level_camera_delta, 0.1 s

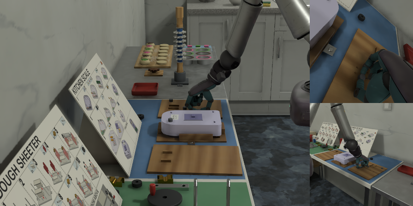R 152 637 1714, 1 100 0, -98 1 17, 3, tips 18 33 106, 19 59 108, 7 43 69, -10 40 61, -21 40 55. Base. Camera 641, -1 33 94, 100 2 0

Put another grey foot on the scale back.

R500485500500500500498t501502499i500496499m500500498r500500499l500501498
